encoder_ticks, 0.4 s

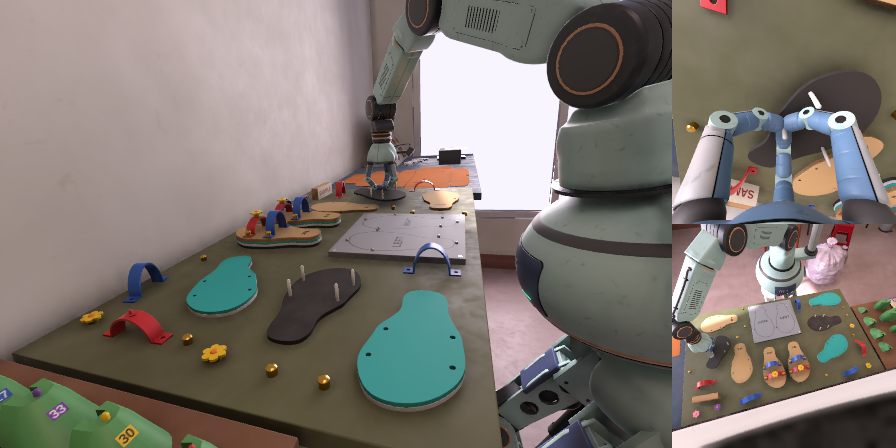R joints 50 54 68 8 52 -138, 384 -493 26, 1 -1 -100, 12 99 -1, 0, tips 0 -8 131, 7 3 132, -7 4 132. Torso joints 261. Base. Camera 161 571 254, 33 -90 -29, -94 -32 -8
2617,2667,2820,2143,2636,477,0,0,-8,131,7,3,132,-7,4,132,261,0,0,2048

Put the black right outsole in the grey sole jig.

2580,2531,3089,2153,2501,952,0,0,0,125,-6,-4,121,6,-2,123,261,0,0,2048
